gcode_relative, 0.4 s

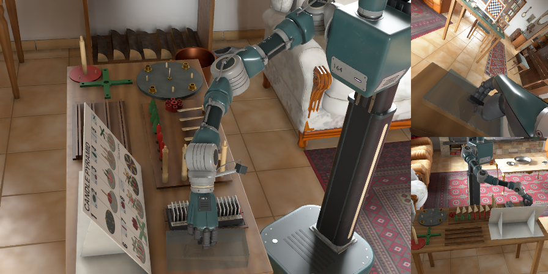R 667 106 71, 0 -1 -100, 52 86 -1, 9, tips 15 34 124, 24 58 125, 7 59 125, -10 40 62, -21 40 56. Base. Camera 1256 806 1155, -49 -61 -63, -80 59 5

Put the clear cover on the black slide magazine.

G91 G1 X-7.5 Y-10.5 Z41.6 A0.0 B0.1 C0.7 S0.0
M100 (ring) 0.1 0.0 -2.3
M100 (little) -0.5 0.2 -2.2
